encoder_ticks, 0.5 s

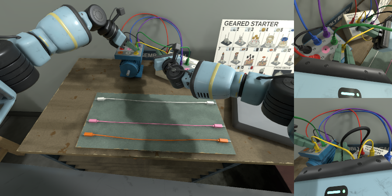R joints 105 15 -106 72 -23 -40 118, 746 1 1014, 93 37 -3, 37 -93 1, 3. L joints 111 22 -87 48 114 -55 -40, 741 123 1028, 38 -59 -71, -84 -54 1, 11. Torso joints 441. Base. Camera 170 7 1348, 63 6 -77, 9 -100 0
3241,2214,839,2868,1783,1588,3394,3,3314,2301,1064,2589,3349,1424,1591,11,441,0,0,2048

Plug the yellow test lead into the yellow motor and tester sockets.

3240,2209,840,2855,1780,1596,3398,4,3292,2259,1068,2510,3348,1395,1557,0,440,0,0,2048
